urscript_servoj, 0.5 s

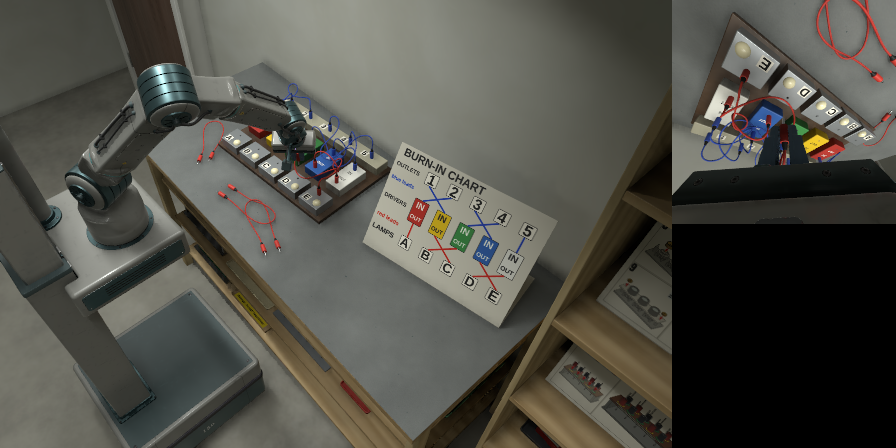R joints 66 39 52 114 -12 29 -59, 539 -131 156, 31 30 -90, -70 71 -1, 11. Torso joints 540. Base. Camera -138 -1042 1164, 44 49 -75, 74 -67 -1
servoj([1.1486, 0.6748, 0.9040, 1.9937, -0.2072, 0.5124, -1.0271])
rq_move(230)
set_torso([0.540])
set_base([0.000, 0.000, 0.0000])

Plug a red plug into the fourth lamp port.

servoj([1.2232, 0.8649, 0.9359, 2.0814, -0.1990, 0.2519, -1.1097])
rq_move(255)
set_base([0.000, 0.000, -0.0004])
